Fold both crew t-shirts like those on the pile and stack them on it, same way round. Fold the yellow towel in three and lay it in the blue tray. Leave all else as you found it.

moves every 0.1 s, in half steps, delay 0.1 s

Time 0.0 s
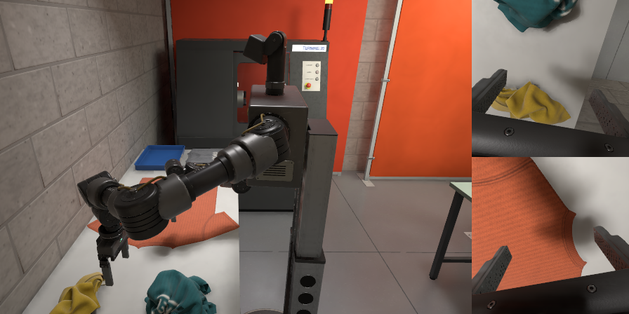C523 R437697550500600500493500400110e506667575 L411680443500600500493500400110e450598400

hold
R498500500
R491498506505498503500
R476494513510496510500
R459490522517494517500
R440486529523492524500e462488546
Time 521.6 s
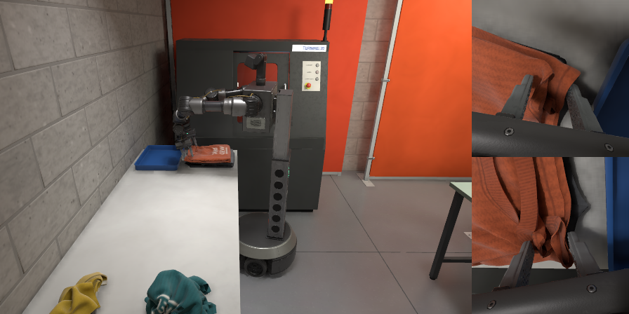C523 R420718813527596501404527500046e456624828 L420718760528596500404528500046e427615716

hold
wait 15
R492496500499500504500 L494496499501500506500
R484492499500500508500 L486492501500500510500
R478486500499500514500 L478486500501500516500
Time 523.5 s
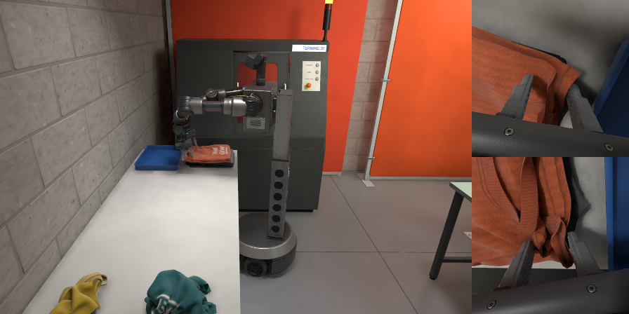C523 R419717813527596500404527500046e456623829 L420718760527596500404527500046e427615716

R478480500499500518500 L478480500499500518500
R482472501499500518500 L482474499499498518500
R487468498499500514500 L488468500499500516500
R492464500500502512500 L494464499500500512500
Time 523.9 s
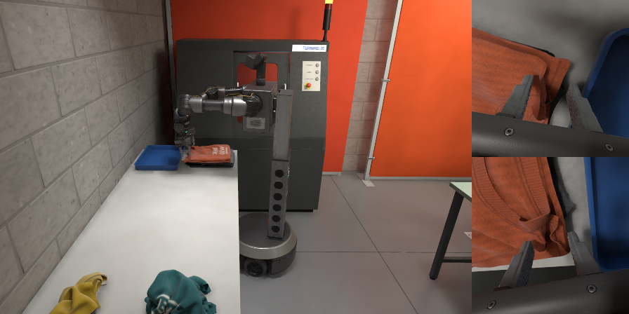C523 R415714813516599500401516499046e456619836 L415714760516599500401516499046e427611714

R496462499500500510500 L496462499500500510500
R498460500500500508500 L498462500500500508500
R500462500 L500462500499500506500
R502462502500500502500 L502462500501500504500e503468495
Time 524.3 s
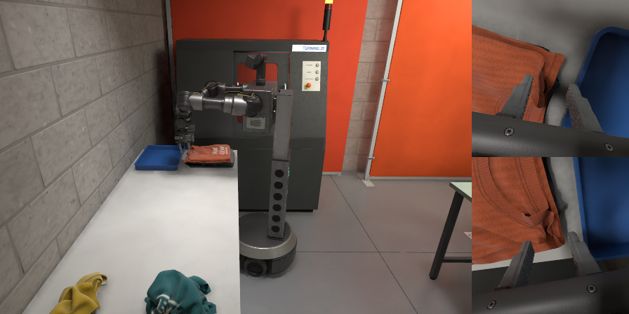C523 R414707813509600500400509499046e456612842 L414707760509600500400509499046e427606711

R506462501500500502500 L506462501500500502500
R508462500 L508462500500500502500
R510464500498500502500 L510462500500500502500
R510464500498500502500 L510462500500500502500
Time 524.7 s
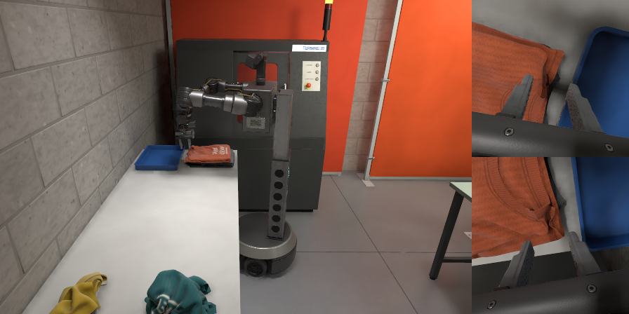C523 R415699813507600500400507500046e457605846 L415699760506600500400506499046e428598709

R511462502501500504500 L512464500500500502500
R512464500 L514464499498500502500
R514464499500500502500 L514464499498500502500
R514464499 L514464501500500502500
